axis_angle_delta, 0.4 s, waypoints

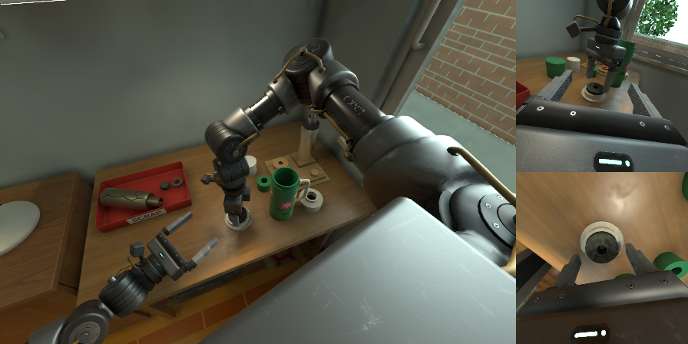R 445 -170 62, -1 0 -100, 82 -57 -1, 81. L 410 -42 130, 26 -97 0, -97 -26 0, 102. Base. Camera 116 -41 661, 55 -35 -76, -54 -84 0

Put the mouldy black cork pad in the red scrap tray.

right position: 0.0 0.0 -1.8
left position: 0.0 0.0 0.0; rotation: 0.84 -0.48 0.25 0.1
base: 0.0 0.0 0.0
